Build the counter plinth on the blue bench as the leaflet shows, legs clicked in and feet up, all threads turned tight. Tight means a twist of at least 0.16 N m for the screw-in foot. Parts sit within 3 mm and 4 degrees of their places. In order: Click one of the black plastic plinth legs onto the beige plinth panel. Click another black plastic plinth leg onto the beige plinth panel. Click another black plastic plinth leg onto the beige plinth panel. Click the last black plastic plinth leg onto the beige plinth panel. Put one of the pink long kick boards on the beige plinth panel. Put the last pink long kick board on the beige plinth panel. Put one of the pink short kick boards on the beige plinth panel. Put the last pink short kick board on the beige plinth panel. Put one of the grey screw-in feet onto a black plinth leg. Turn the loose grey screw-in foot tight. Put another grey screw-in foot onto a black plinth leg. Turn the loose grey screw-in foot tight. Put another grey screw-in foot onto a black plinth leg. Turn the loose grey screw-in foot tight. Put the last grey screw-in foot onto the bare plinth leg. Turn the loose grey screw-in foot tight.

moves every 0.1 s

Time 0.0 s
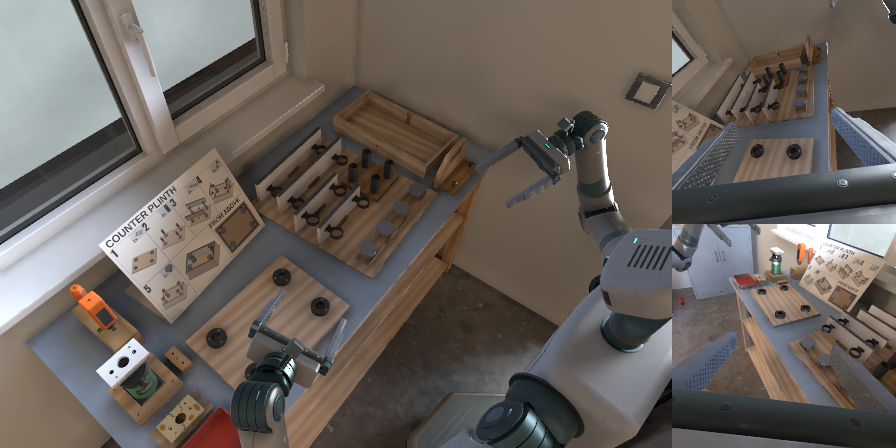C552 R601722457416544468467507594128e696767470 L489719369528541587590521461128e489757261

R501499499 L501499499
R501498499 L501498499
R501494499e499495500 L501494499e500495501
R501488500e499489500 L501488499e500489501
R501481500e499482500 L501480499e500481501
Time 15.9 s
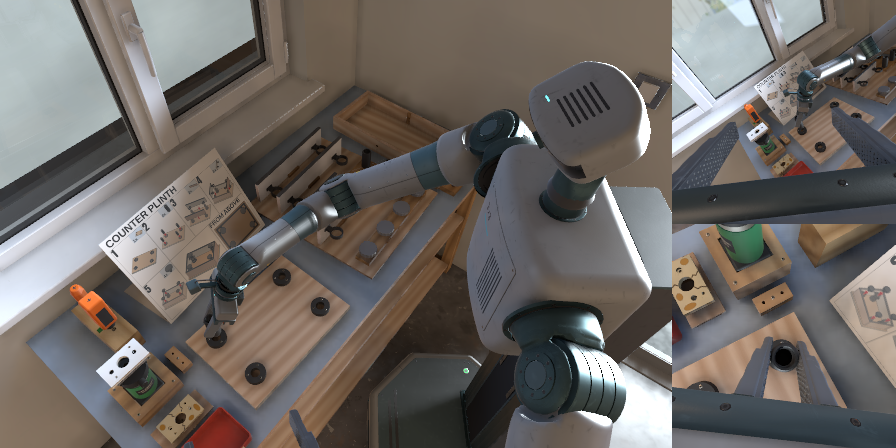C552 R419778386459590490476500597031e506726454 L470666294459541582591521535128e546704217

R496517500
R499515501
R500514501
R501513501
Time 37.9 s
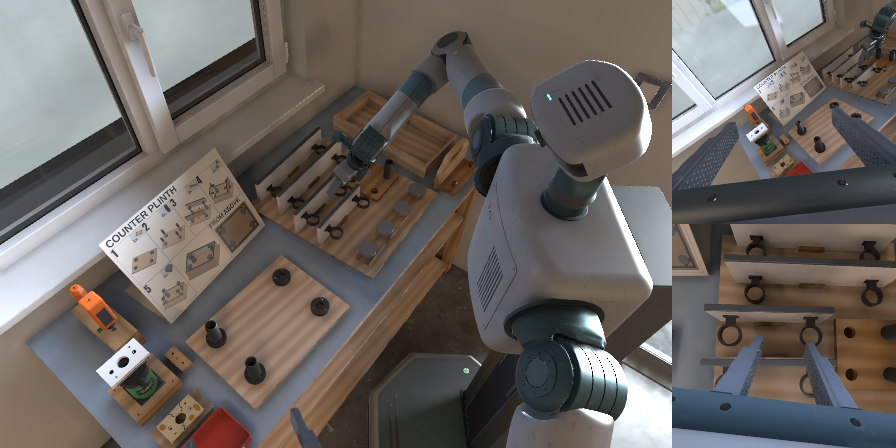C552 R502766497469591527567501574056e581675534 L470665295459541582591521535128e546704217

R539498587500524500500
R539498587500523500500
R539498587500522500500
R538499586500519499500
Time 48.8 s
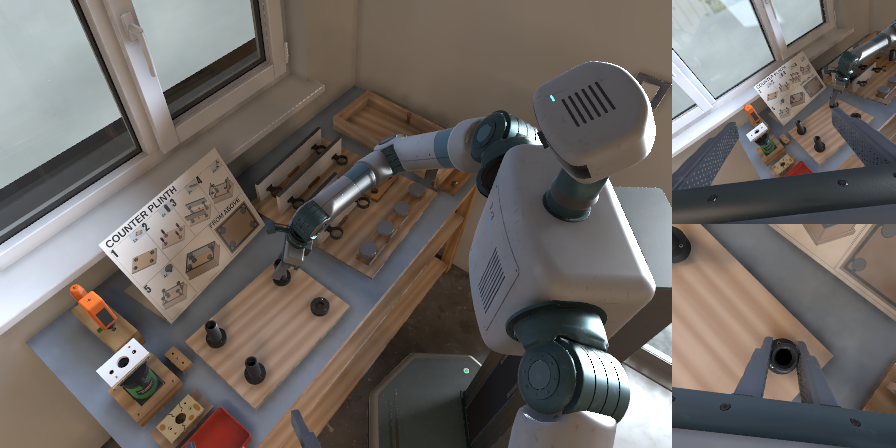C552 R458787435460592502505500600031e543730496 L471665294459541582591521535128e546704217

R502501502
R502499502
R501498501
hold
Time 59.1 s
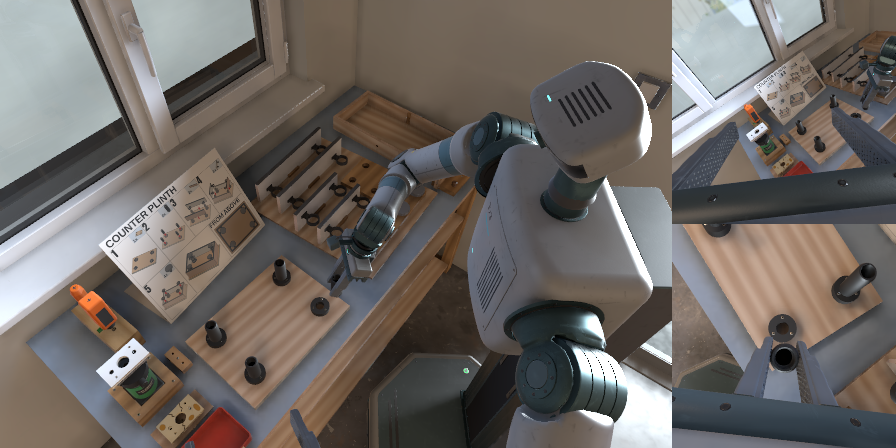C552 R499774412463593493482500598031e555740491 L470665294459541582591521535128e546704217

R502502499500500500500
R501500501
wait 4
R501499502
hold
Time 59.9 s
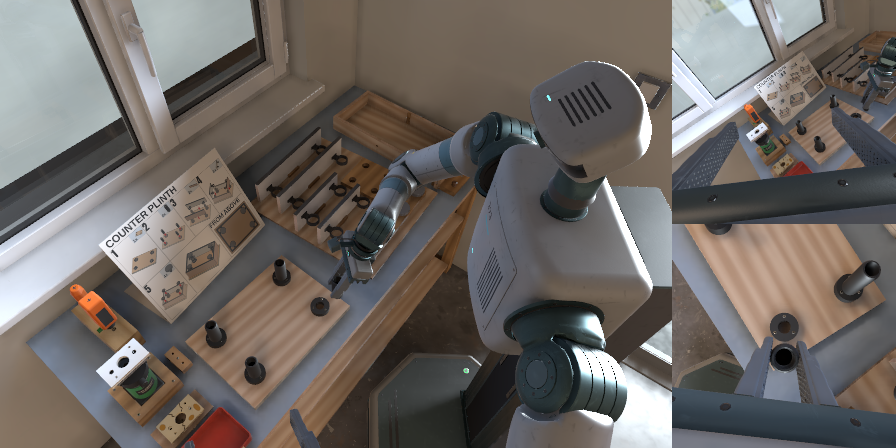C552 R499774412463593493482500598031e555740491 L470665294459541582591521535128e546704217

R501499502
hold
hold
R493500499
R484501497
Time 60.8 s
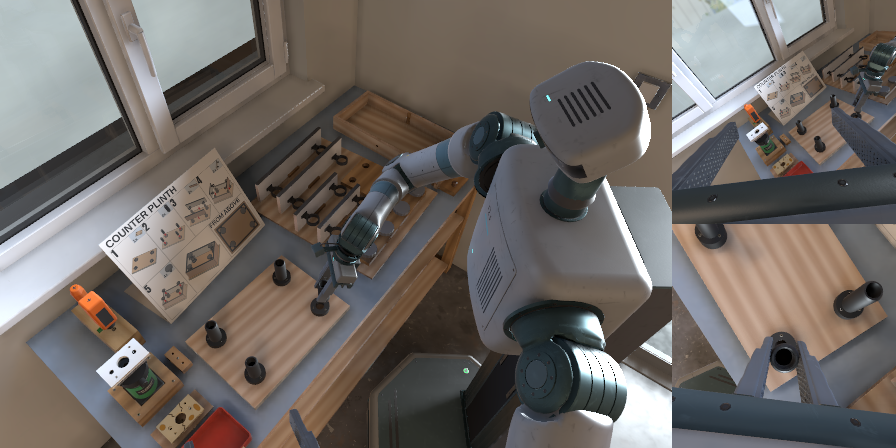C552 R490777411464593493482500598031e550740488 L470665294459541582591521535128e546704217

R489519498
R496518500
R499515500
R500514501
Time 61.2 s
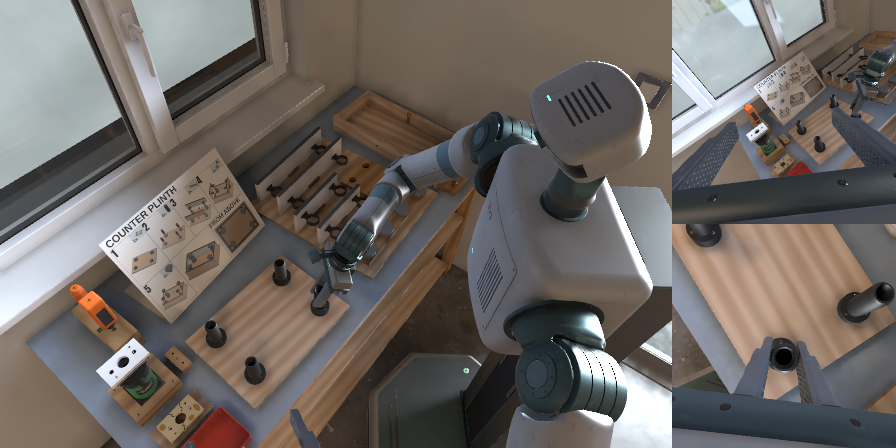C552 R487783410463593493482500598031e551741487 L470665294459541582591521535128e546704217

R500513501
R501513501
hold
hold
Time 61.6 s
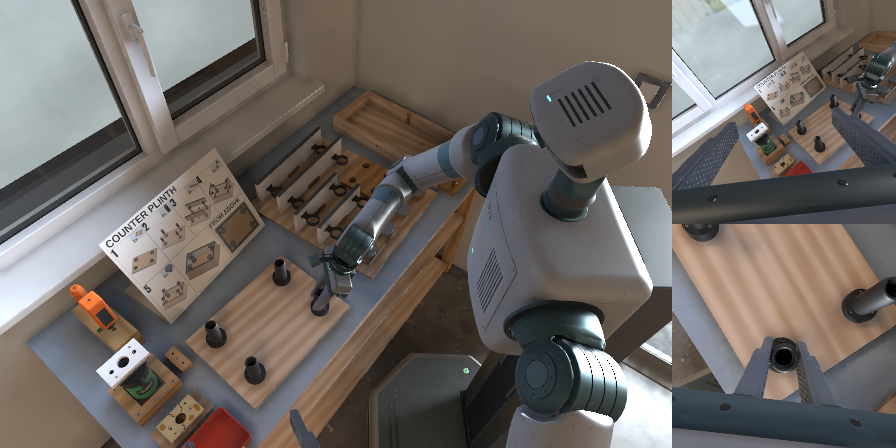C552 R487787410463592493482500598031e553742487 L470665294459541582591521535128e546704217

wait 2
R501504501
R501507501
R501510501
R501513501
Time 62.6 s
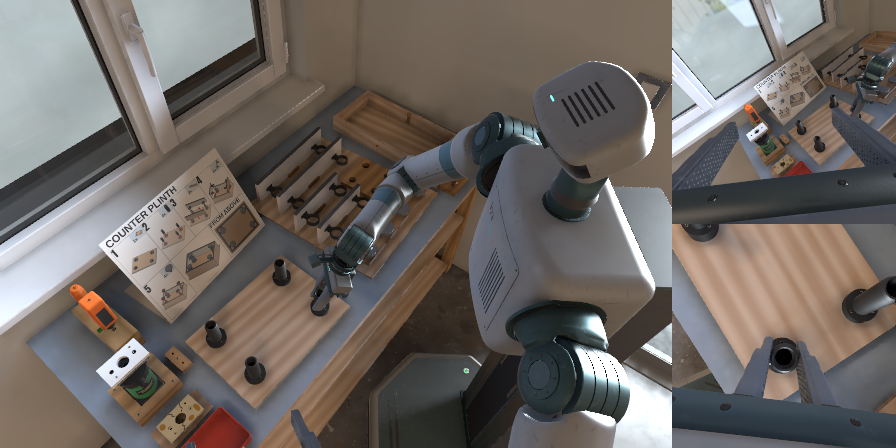C552 R487787410462592493482500598031e553742487 L471665294459541582591521535128e546704217

R501501502
R501498502
hold
hold
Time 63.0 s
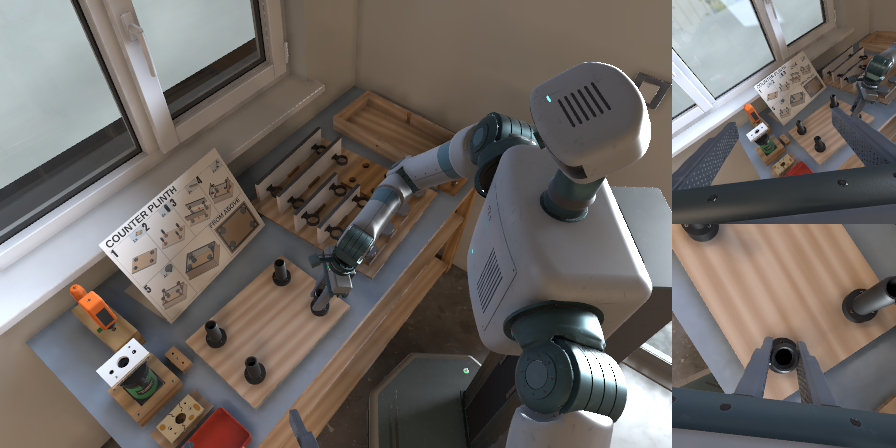C552 R487787410462592493482500598031e553742487 L470665294459541582591521535128e546704217

hold
hold
hold
R501499501500500500500
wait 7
R501499501500500500525
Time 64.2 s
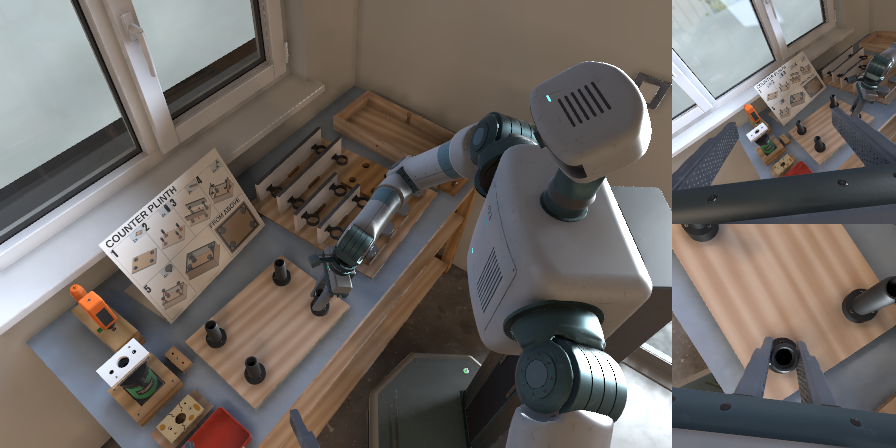C552 R487787410462592493482500598031e553742487 L470665294459541582591521535128e546704217

hold
hold
hold
R501498500
R501489501
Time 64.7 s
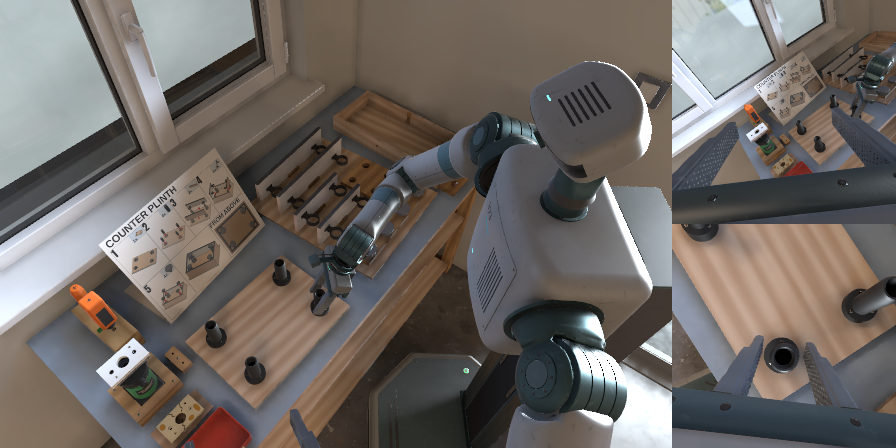C552 R487787410463592493482500598056e553742487 L470665294459541582591521535128e546704217

R501477501500500500484
R500458502
R500445507500498500500e470478511
R498446527500495500500e477460535
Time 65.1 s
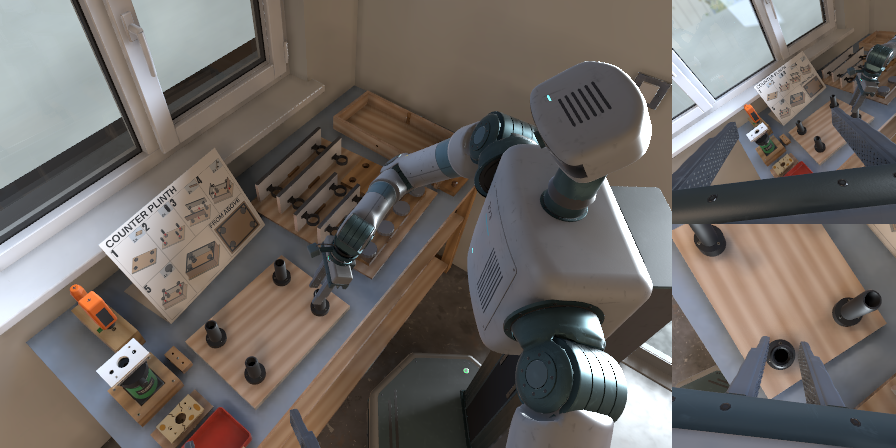C552 R487774411462592493482500598040e549740487 L470665294459541582591521535128e546704217

R497457550500491500500e496445560
R496474571500488501500e523435576
R496487582500485501500e544433578
R495494586499483501500e554428573
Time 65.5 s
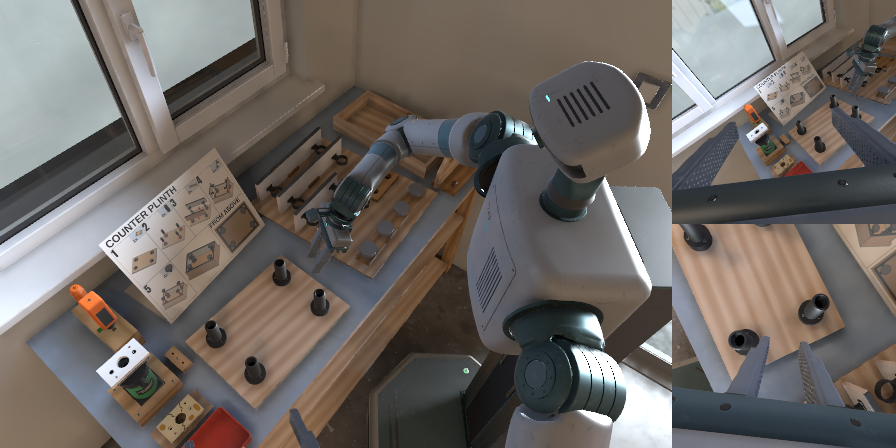C552 R485766431463592488469500595040e552722507 L470665294459541582591521535128e546704217

R494497587499482501500e554423564
R493497587499482502500e550418555
R493497587499482502500
R493497587499483502500
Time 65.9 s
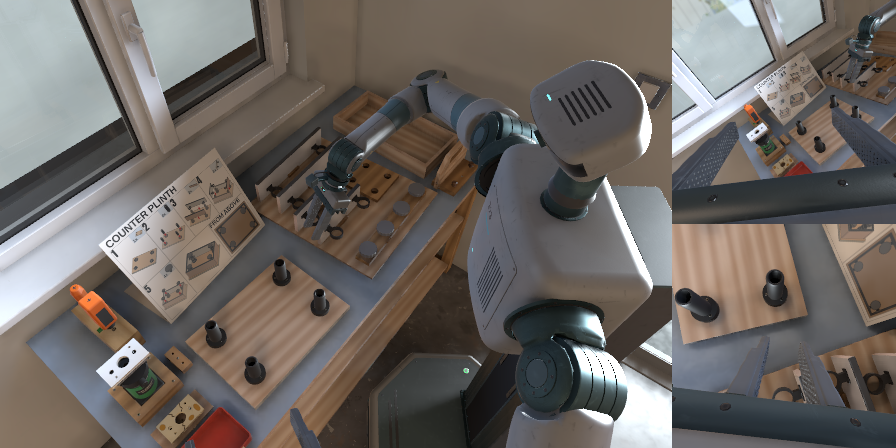C552 R484766454465592481453500588040e568698526 L470665294459541582591521535128e546704217

R494497588499483502500
R493497588499483502500
R494497588499482502500
R494498587499482502500
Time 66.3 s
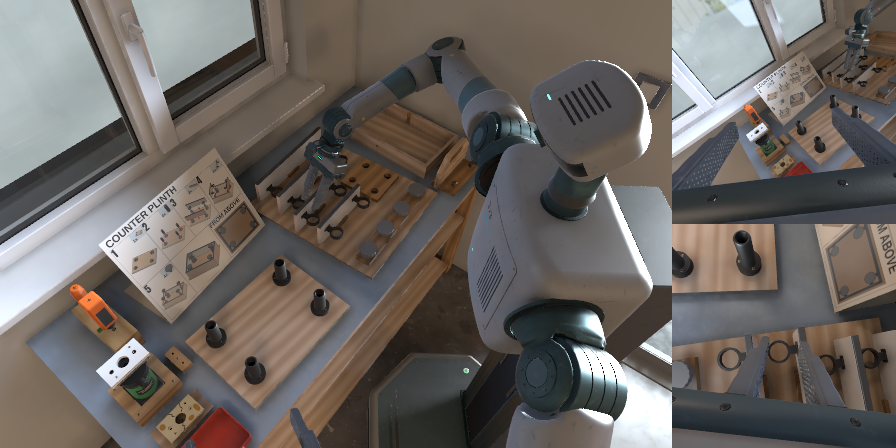C552 R481766485469591473436501576040e576678533 L470665294459541582591521535128e546704217

R494498587499482502500
R494498587499483502500
R494499585500483502500
R495503581500486502500
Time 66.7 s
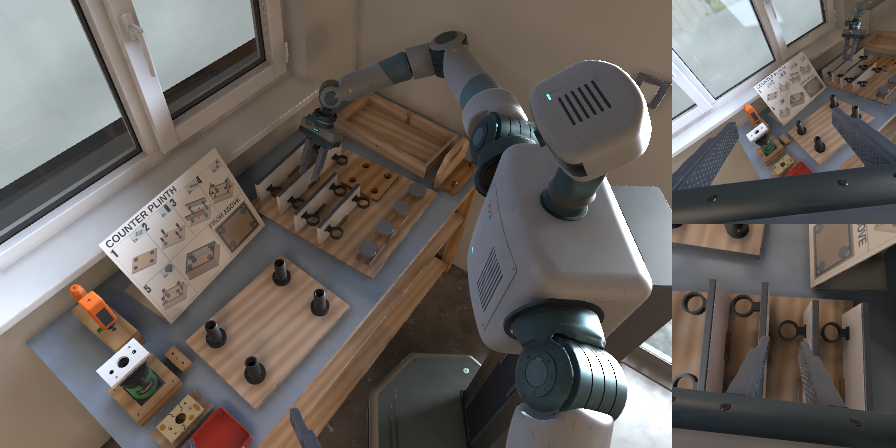C552 R479766512473590466423500563040e577675534 L470665295459541582591521535128e546704217

R496507573500489501500
R498511557
R499512540
R500509521
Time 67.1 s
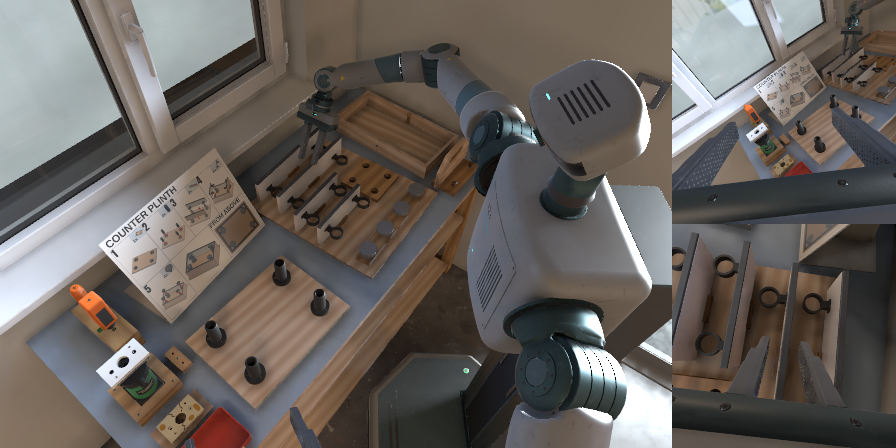C552 R478769530475590464418500558040e573682532 L470665295459541582591521535128e546704217

R500505510501499500500
hold
R501500500
hold
hold
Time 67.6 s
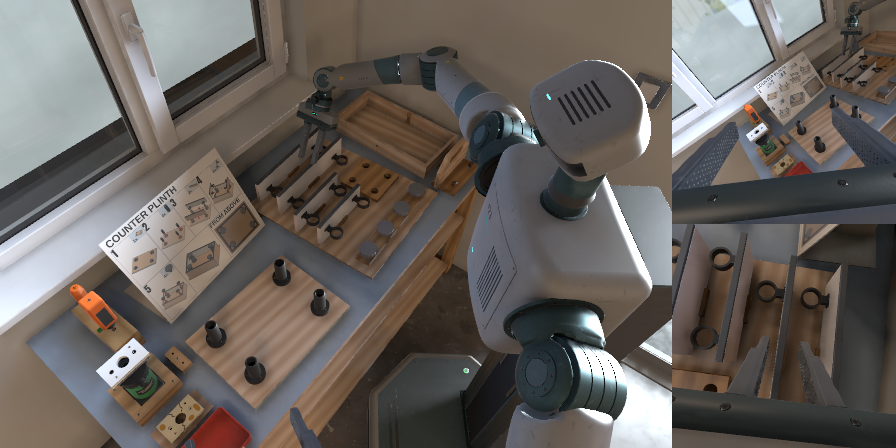C552 R478770532475590464418500557040e572684531 L470665295459541582591521535128e546704217

hold
hold
R501498498
hold
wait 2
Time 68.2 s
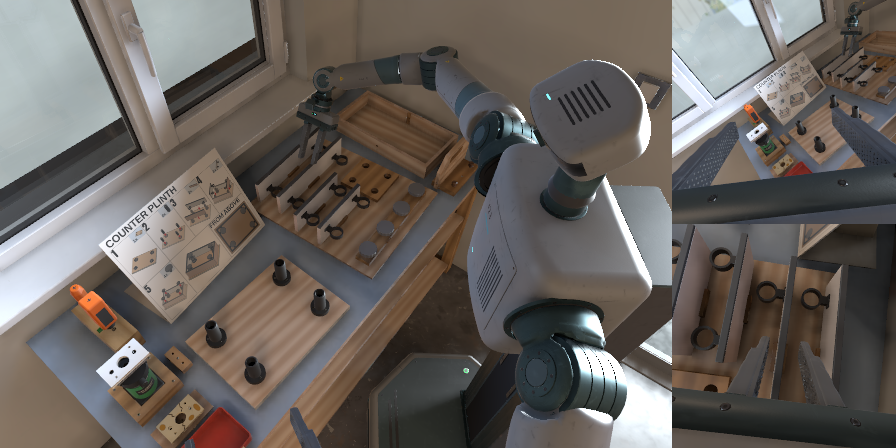C552 R478770532475590464418500557040e572684531 L470665295459541582591521535128e546704217

R501500499
R501505499
R502513498
R502524498
R502533498
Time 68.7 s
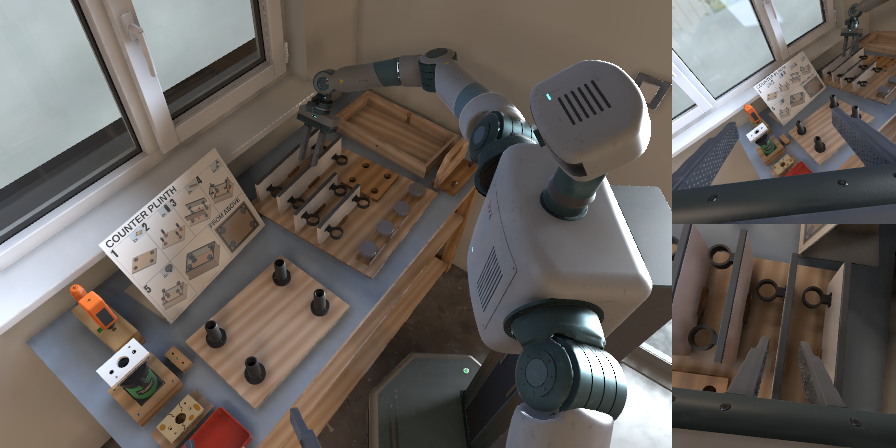C552 R478773531475590464418500557040e572686531 L470665295459541582591521535128e546704217

R501536498
R501535499
R501528499
R501521500
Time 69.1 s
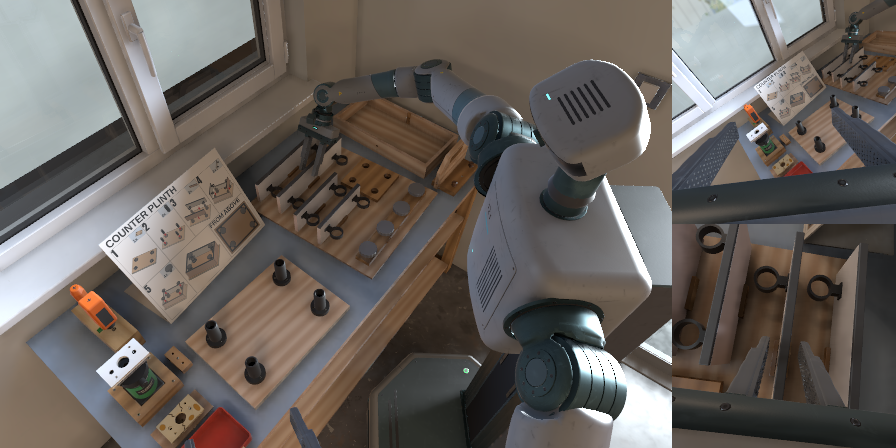C552 R478784531475590464418500557040e569693528 L470665295459541582591521535128e546704217

R501512499
hold
R501501499
hold
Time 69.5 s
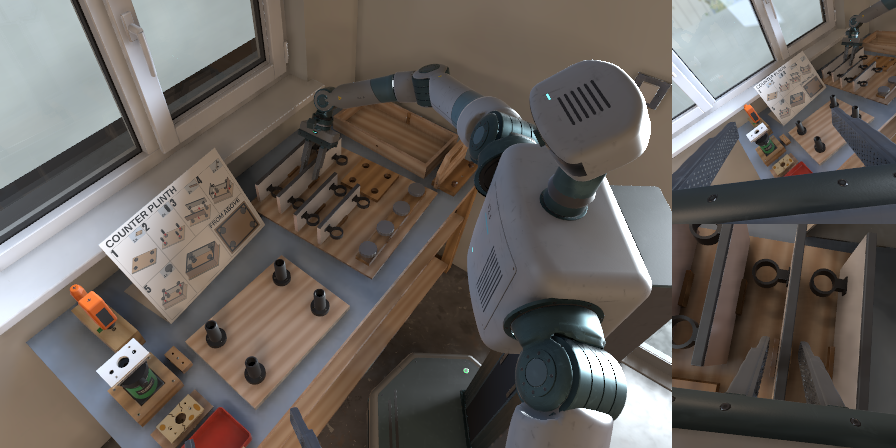C552 R478788531475590464418500557040e569695528 L470665295459541582591521535128e546704217

R501499499500500500460
hold
hold
hold
hold
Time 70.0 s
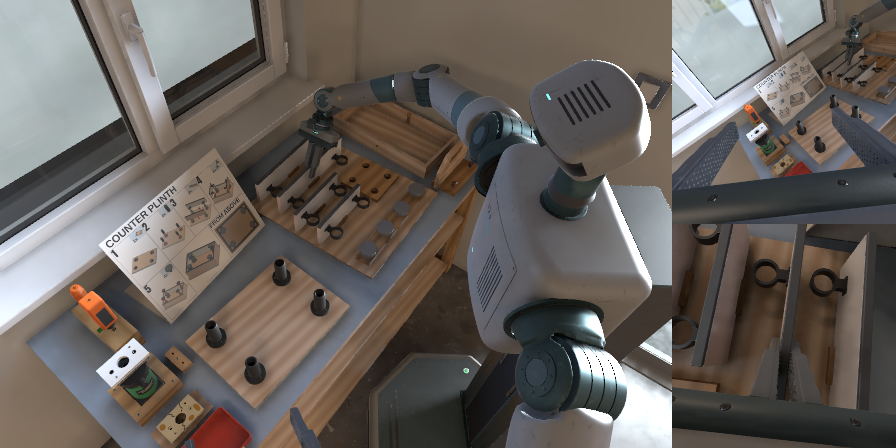C552 R478788531475590464418500557012e569695528 L470665295459541582591521535128e546704217

hold
R501492500
R501483500
R501467500
R501452500
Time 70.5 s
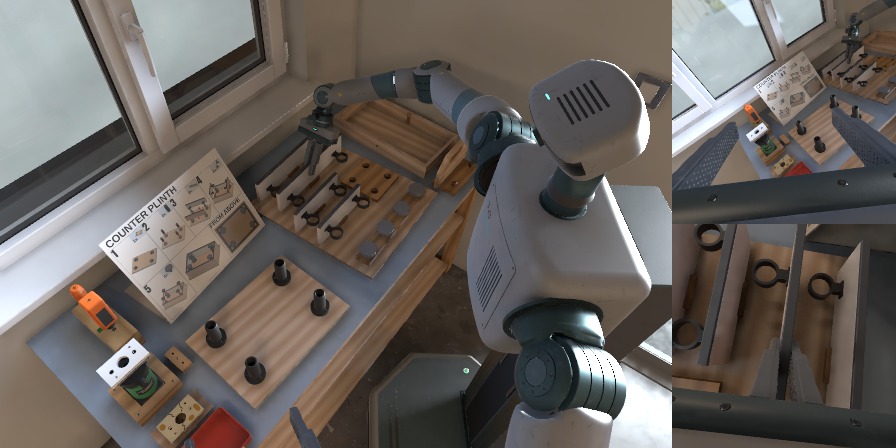C552 R478783531475590464418500557012e569692528 L470665295459541582591521535128e546704217

R501434498
R499425493
R491432474
R482448452500501500500
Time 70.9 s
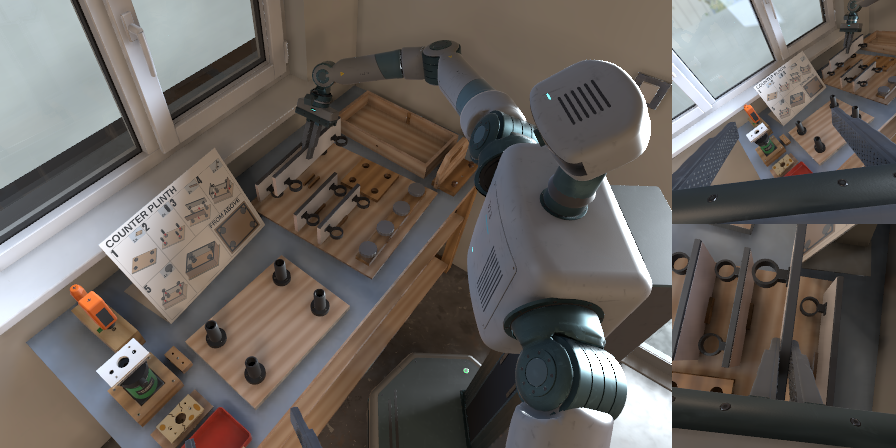C552 R476762528475590465418500557012e573680532 L470665295459541582591521535128e546704217

R474470433
R470484423499502500500
R468493418
R468496417499502501500
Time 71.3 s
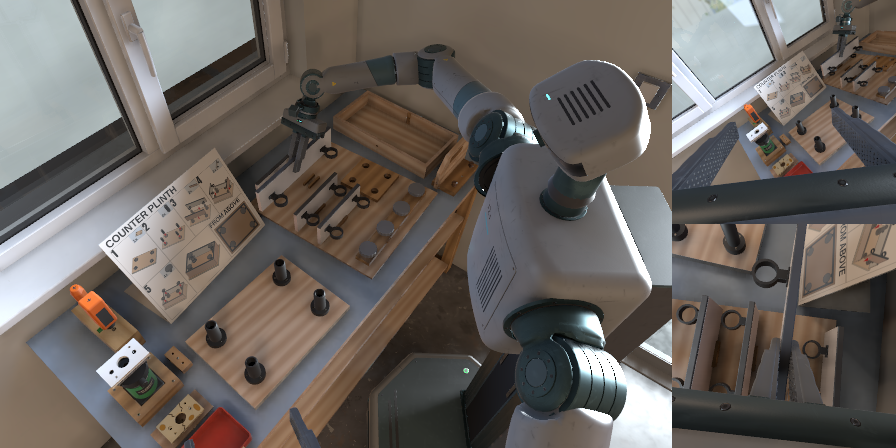C552 R467757505475590465419501559012e569682531 L470665295459541582591521535128e546704217

R468497416
R468497416500502501500
R468497416500502501500
R467498416499502501500
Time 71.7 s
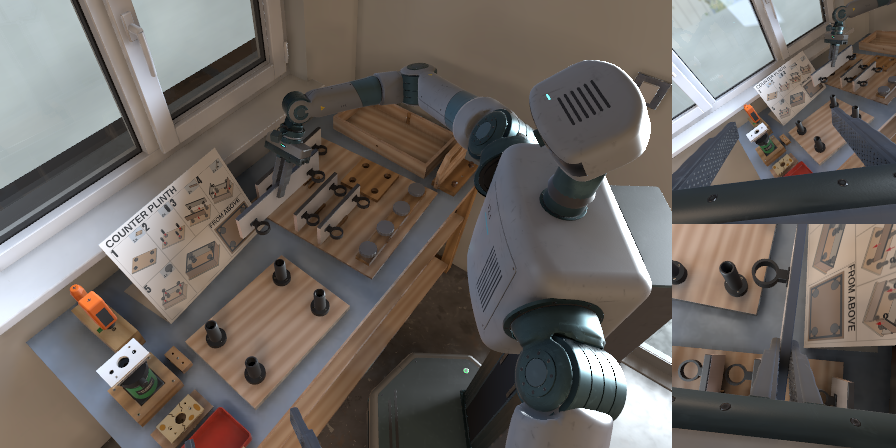C552 R457757479474590466421500561012e558693526 L470665295459541582591521535128e546704217

R467498416499502501500
R467498417499502501500
R468497417
R468497417500502501500
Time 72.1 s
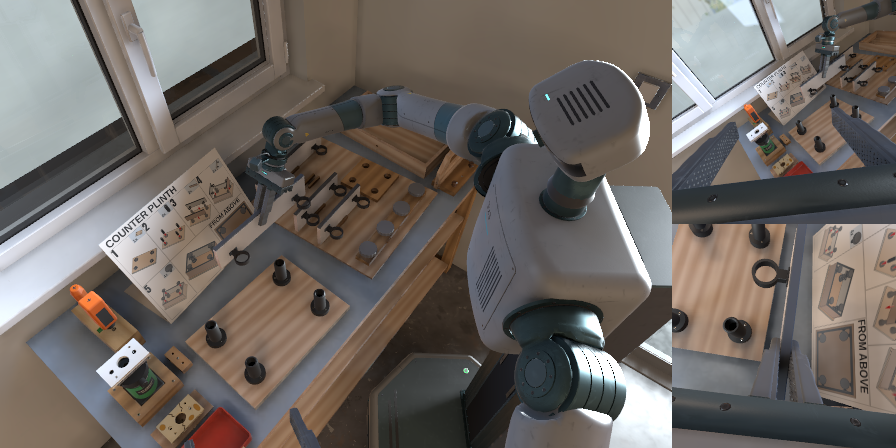C552 R446757453473590466422500562012e542703516 L470665295459541582591521535128e546704217

R468498416
R468500417500502500500
R470504421
R473508428
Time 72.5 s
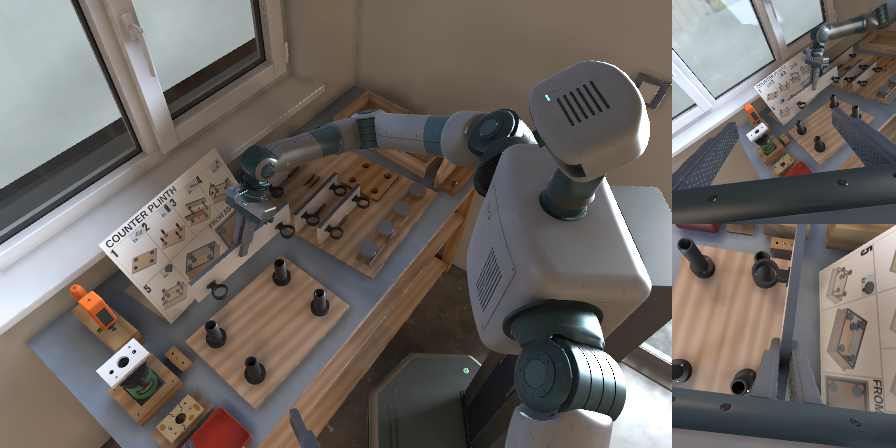C552 R436758428473590467423500564012e525710500 L470665294459541582591521535128e546704217

R479512444500501501500
R486514461
R492510479
hold
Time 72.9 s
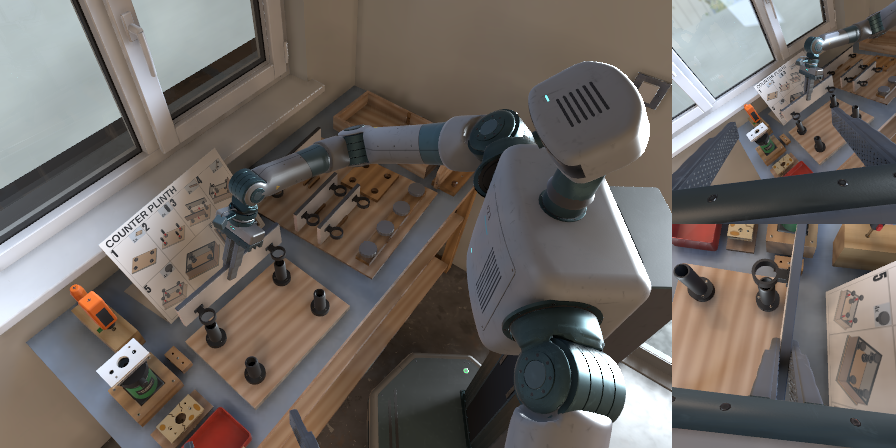C552 R431762415472590467424500564012e517715489 L470665294459541582591521535128e546704217

hold
hold
hold
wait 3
R502498502
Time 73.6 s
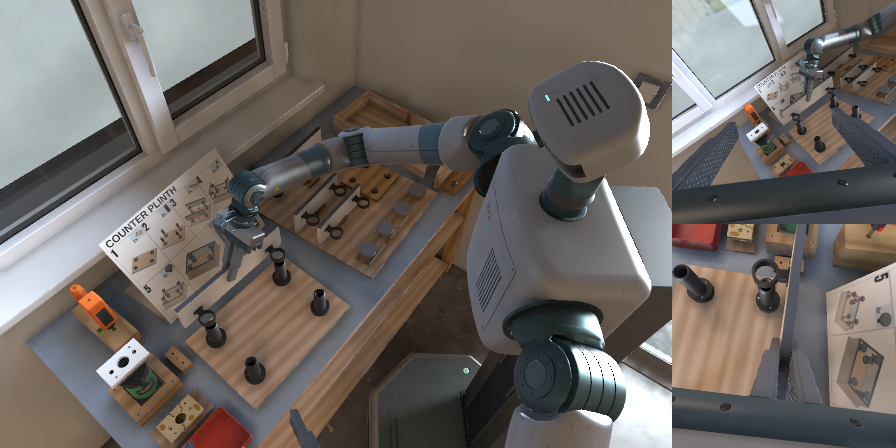C552 R431763415472590467424500564012e517715488 L470665294459541582591521535128e546704217

hold
hold
R501498501
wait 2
R501503500
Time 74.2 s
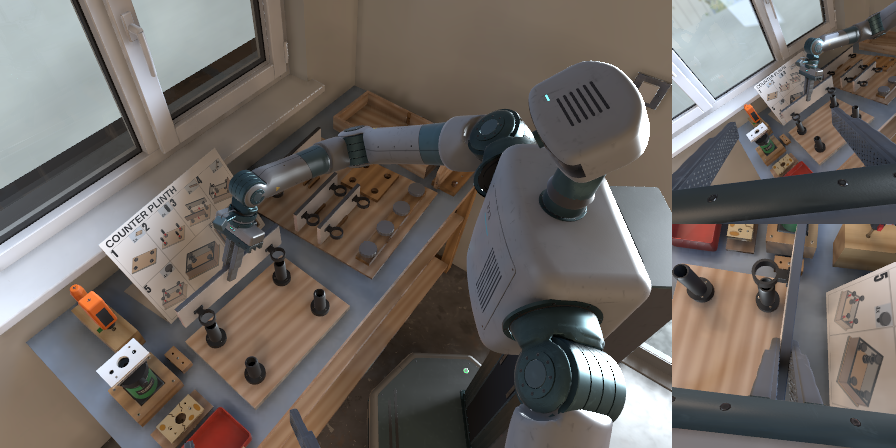C552 R431763415472590467424500564012e517715488 L470665294459541582591521535128e546704217

R501509499
R501515499
R501518500499501500500
R501518501
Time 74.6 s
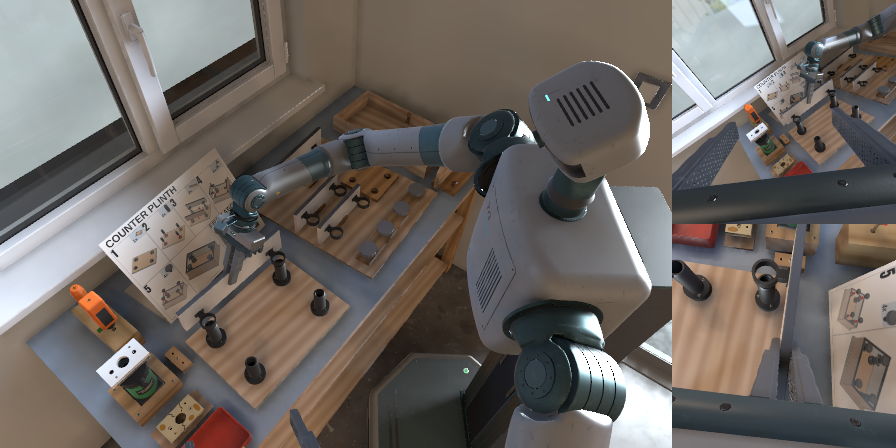C552 R430768414472590467424500565012e518717487 L470665294459541582591521535128e546704217

R502517501
R501515501500500500500
R501515501
R501518501
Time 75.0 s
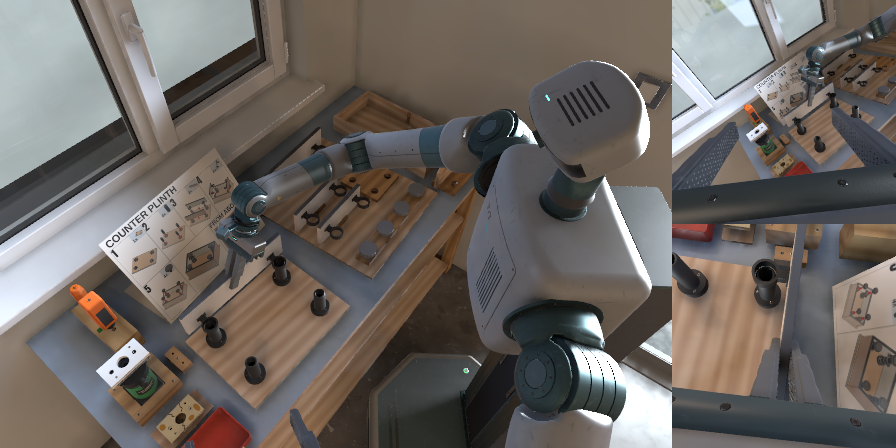C552 R431772414472590466424500565012e519719487 L470665294459541582591521535128e546704217

R501523501
R501525501
R501525501
R501522501
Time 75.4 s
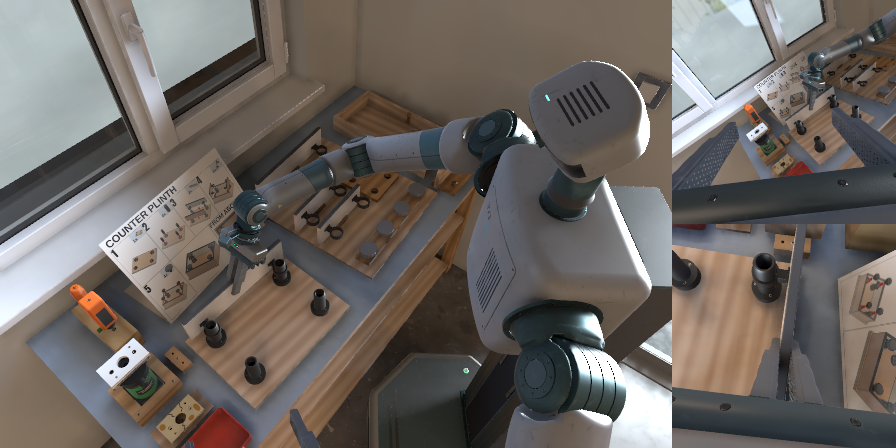C552 R431781414472590466424500565012e520721485 L470665294459541582591521535128e546704217

R501518501
R501513501
R501508501
hold
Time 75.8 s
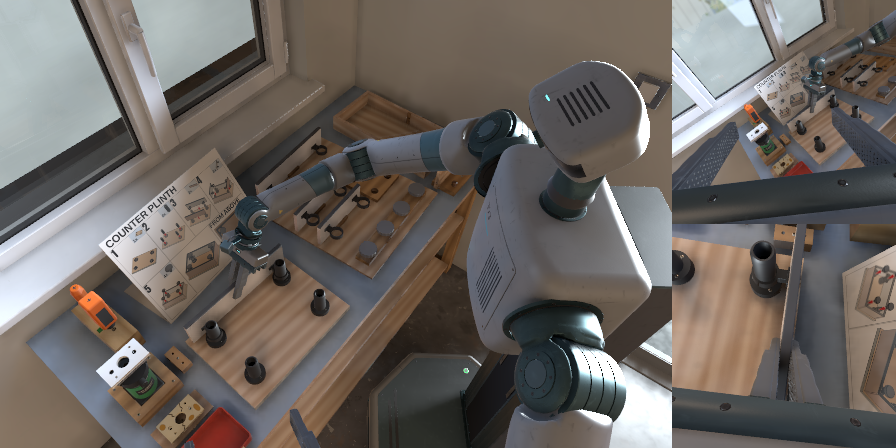C552 R431785414472590466424500565012e521723484 L470665294459541582591521535128e546704217

hold
hold
R501500501500500500528
hold
hold
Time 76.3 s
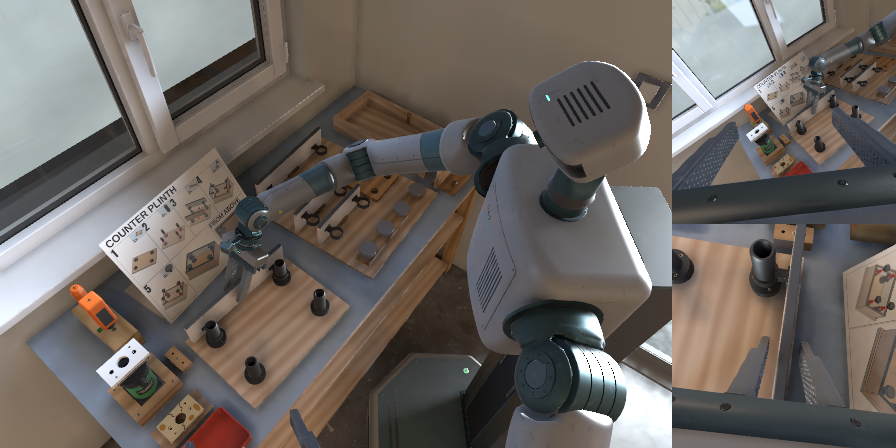C552 R431786415472590467424500565040e521723484 L470665294459541582591521535128e546704217

hold
R501495500
R501486500
R501471501500501500500
R502453503500502500500
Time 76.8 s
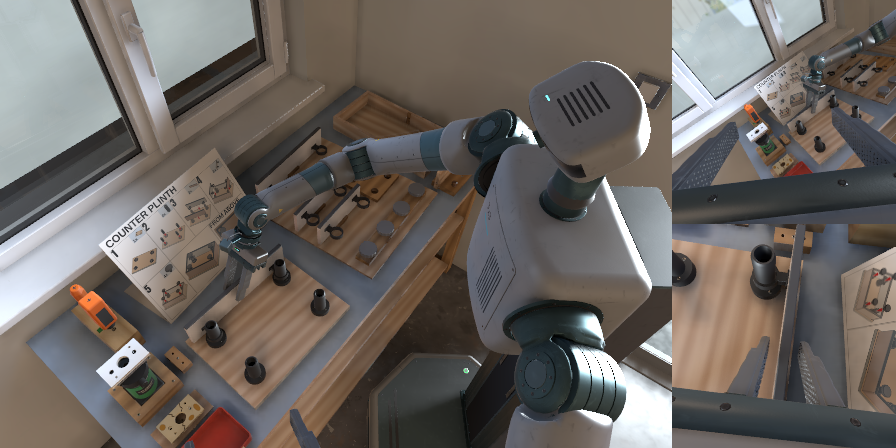C552 R430783414472590467424500565040e520722485 L470665294459541582591521535128e546704217

R506447515500509500500
R513453536500519500500
R519468554500530500500
R523483563500538500500
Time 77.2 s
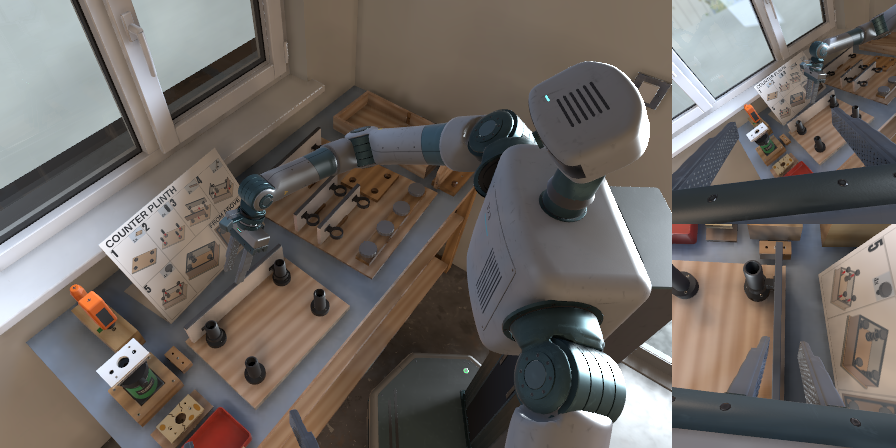C552 R433768422467590472435500576040e523717493 L470666294459541582591521535128e546704217

R523492565500542500500
R522497565500544500500
R520499564500545500500
R521500564500545500500
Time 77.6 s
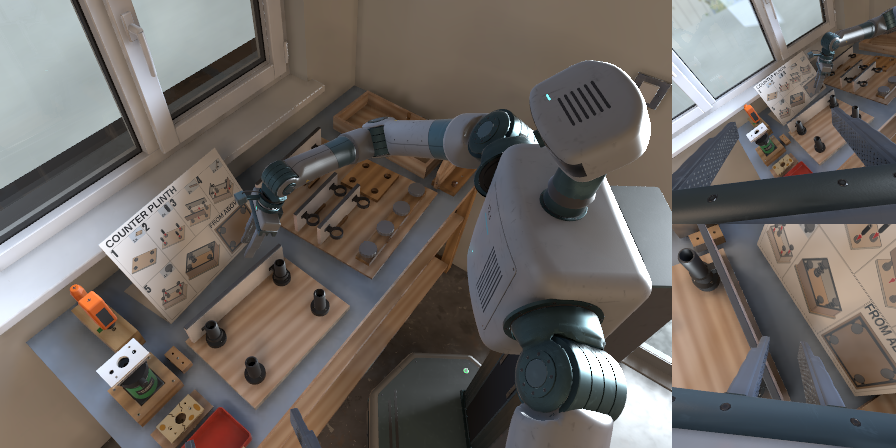C552 R440766442458590489476500597040e535718502 L470665294459541582591521535128e546704217

R520499565500546500500
R521499565500546500500
R520499565500546500500
R520500565501545499500
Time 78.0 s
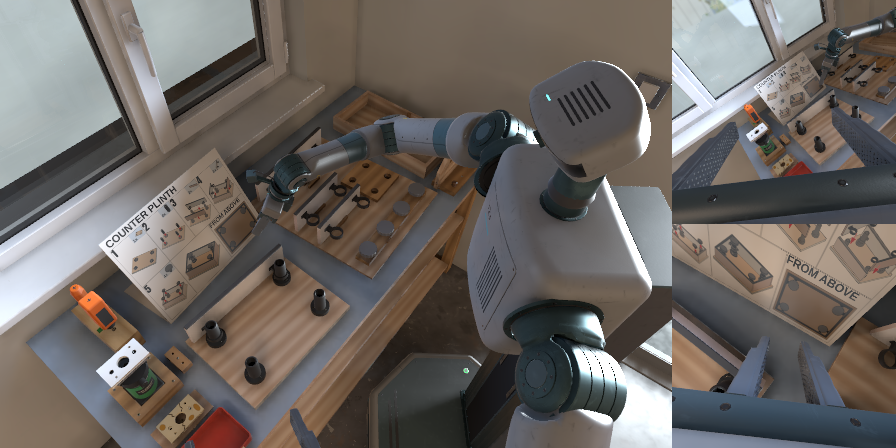C552 R446766462458590510524501597040e542719505 L470665294459541582591521535128e546704217

R520500566501545499500
R519499566501545500500e505498505
R519500565501546500500e500486511
R518499565501546500500e495478514
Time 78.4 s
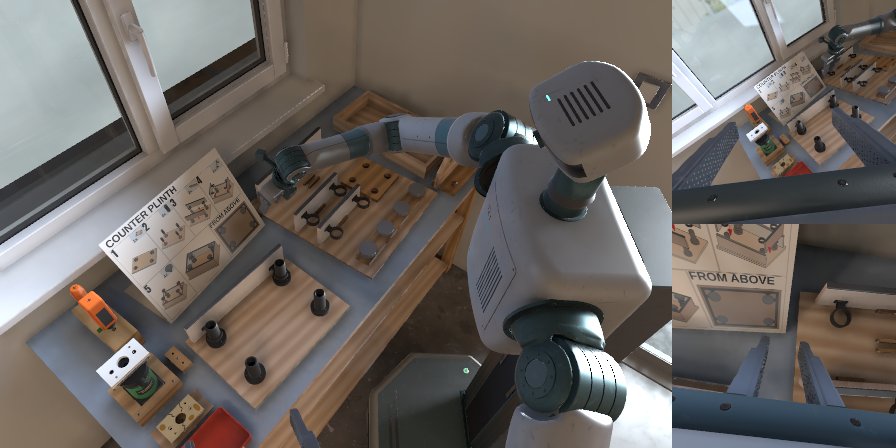C552 R452767482468590528567501574040e545719507 L470665294459541582591521535128e546704217

R517498565500546500500e491470516
R517498564500545500500e490469515
R516499564500545500500e488469513
R516499563500545499500e487475508
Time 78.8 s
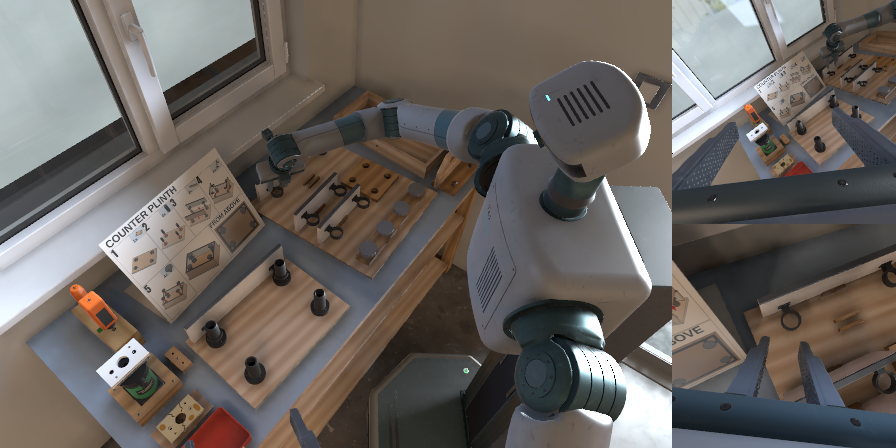C552 R456767502485590540594500534040e543709513 L470665294459541582591521535128e546704217

R514499563500545500500e485478505
R513498561500545500500e483482501
R513498562500545500500e482486498
R512499563500545500500e479486495
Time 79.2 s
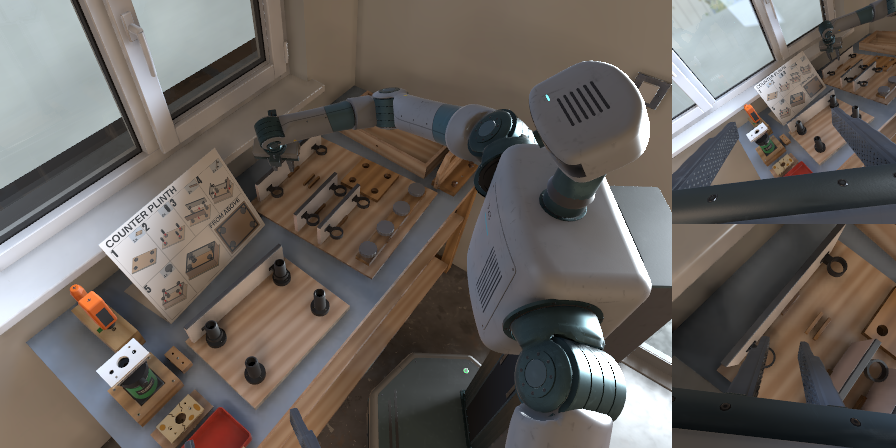C552 R460767522506590542599500486040e539703514 L470665294459541582591521535128e546704217

R511501565501542500500e477485494
R509505567501535500500
R507509561501525500500
R505511548
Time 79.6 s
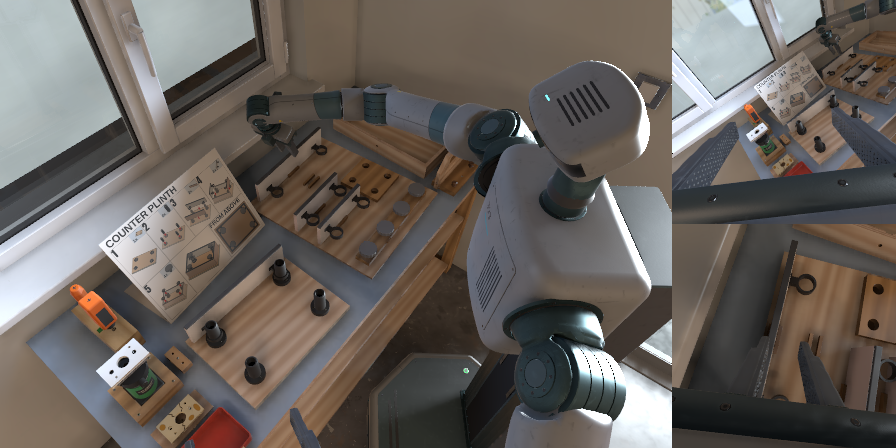C552 R463768542523590536585499447040e532699512 L470665295459541582591521535128e546704217

R504510532501506501500
hold
R501502507501500501500
hold
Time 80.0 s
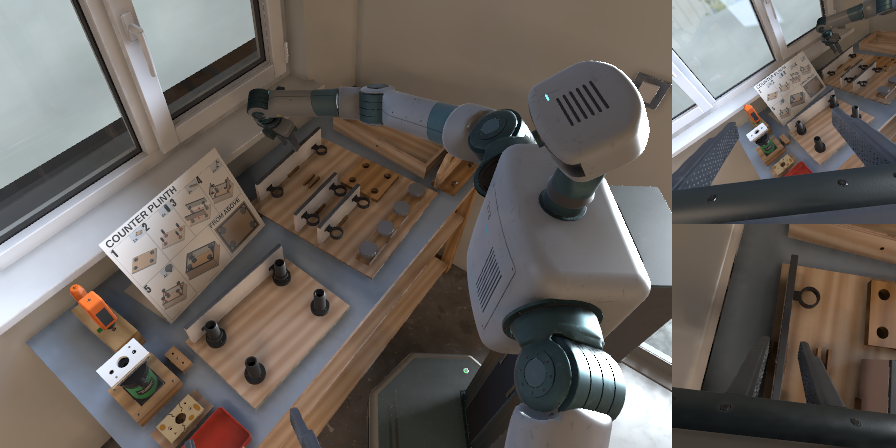C552 R464771550525590535582500442040e530698511 L470665295459541582591521535128e546704217

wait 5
R501499499
hold
hold
R501506499
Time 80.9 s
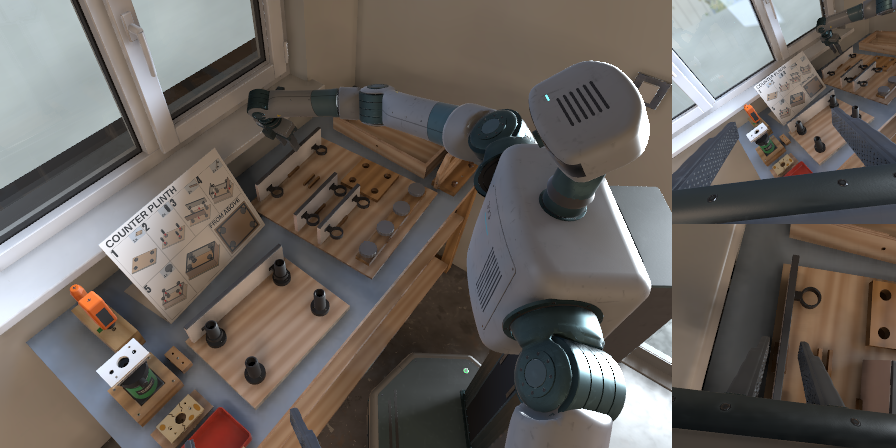C552 R463771550525590535582500443040e530698511 L470665295459541582591521535128e546704217

R502513499
R502524498
R502531499499500500500
R502535499
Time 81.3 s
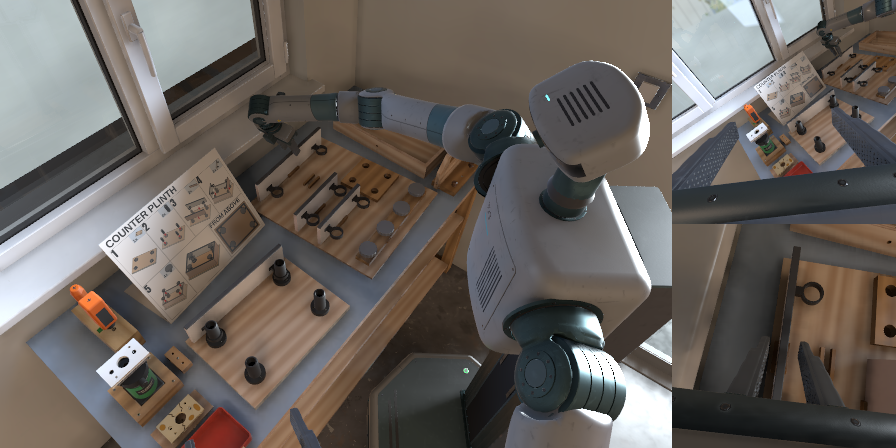C552 R464777550525590535582500443040e529701509 L470665294459541582591521535128e546704217

R501533500
R501527499
R501519499
R501511499
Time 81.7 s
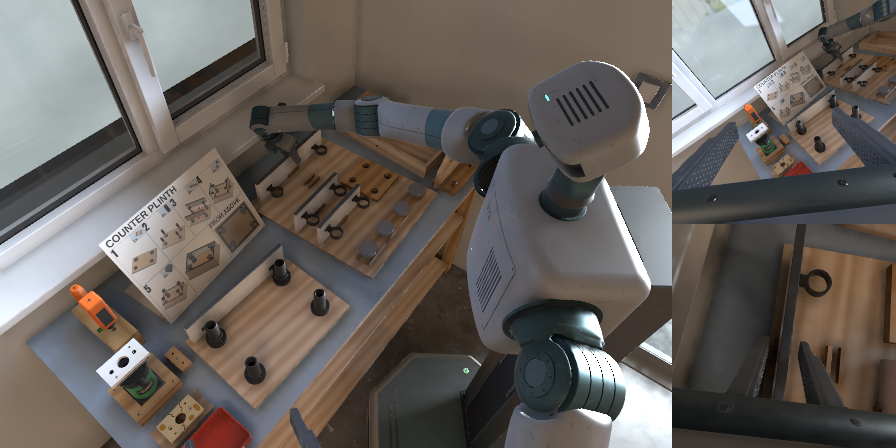C552 R464786550525591534582499443040e527704506 L470665295459541582591521535128e546704217

hold
hold
hold
R501499500500500500460
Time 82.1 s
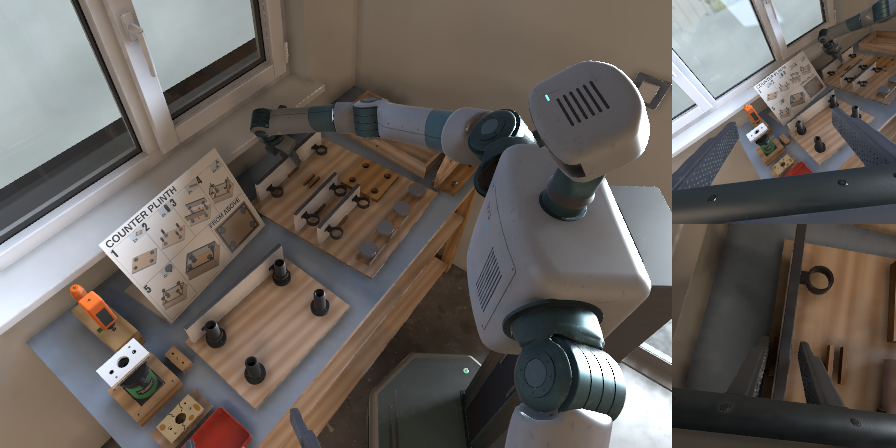C552 R464788550525591535582499443040e527705505 L470665294459541582591521535128e546704217

hold
hold
hold
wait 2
R501491500
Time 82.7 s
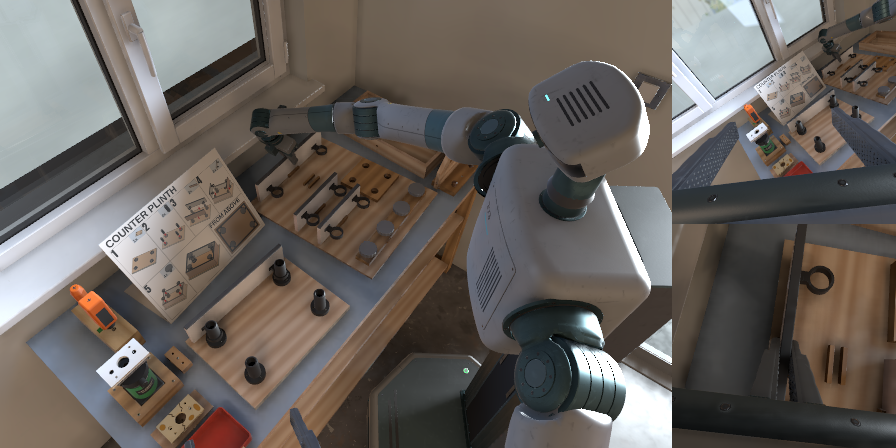C552 R464788550525591535582499443012e527705505 L470665294459541582591521535128e546704217

R501482500
R501464500
R502448498
R502431495
